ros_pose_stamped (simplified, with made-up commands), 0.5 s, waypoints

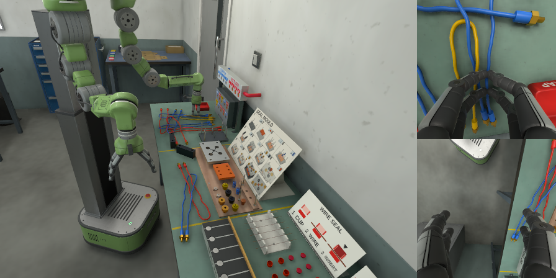R 406 -420 187, 0 0 -100, 82 57 0, 126, tips 18 -74 147, 18 74 147, -18 74 147, -18 -74 147. L 395 452 16, -3 0 -100, -24 97 0, 0, tips 19 6 147, 18 -5 148, -18 -5 147, -18 9 147. Base. Camera 801 -1021 756, -17 83 -52, 97 24 6
right_pose: {position: {x: 0.4055, y: -0.4196, z: 0.1869}, orientation: {x: 0.463, y: 0.886, z: 0.000, w: 0.000}}
right_gripper: {position: 0.1261}
right_thumb: {thumb_x: 0.0184, thumb_y: -0.0738, thumb_z: 0.1467}
right_index: {index_x: 0.0184, index_y: 0.0737, index_z: 0.1467}
right_middle: {middle_x: -0.0184, middle_y: 0.0737, middle_z: 0.1467}
right_ring: {ring_x: -0.0184, ring_y: -0.0736, ring_z: 0.1467}
left_pose: {position: {x: 0.3946, y: 0.4517, z: 0.0161}, orientation: {x: 0.120, y: -0.993, z: -0.001, w: 0.015}}
left_gripper: {position: 0.0000}
left_thumb: {thumb_x: 0.0188, thumb_y: 0.0064, thumb_z: 0.1470}
left_index: {index_x: 0.0184, index_y: -0.0048, index_z: 0.1481}
left_middle: {middle_x: -0.0184, middle_y: -0.0050, middle_z: 0.1472}
left_ring: {ring_x: -0.0184, ring_y: 0.0088, ring_z: 0.1474}
base: {forward: 0.0000, left: 0.0000, turn_left: 0.000}

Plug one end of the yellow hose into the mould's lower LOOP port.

right_pose: {position: {x: 0.4062, y: -0.4196, z: 0.1866}, orientation: {x: 0.463, y: 0.886, z: -0.001, w: 0.000}}
left_pose: {position: {x: 0.3949, y: 0.4521, z: 0.0155}, orientation: {x: 0.120, y: -0.993, z: -0.001, w: 0.016}}
left_thumb: {thumb_x: 0.0188, thumb_y: -0.0066, thumb_z: 0.1400}
left_index: {index_x: 0.0184, index_y: 0.0162, index_z: 0.1361}
left_middle: {middle_x: -0.0184, middle_y: 0.0138, middle_z: 0.1362}
left_ring: {ring_x: -0.0184, ring_y: -0.0126, ring_z: 0.1364}
base: {forward: 0.0000, left: -0.0001, turn_left: 0.000}
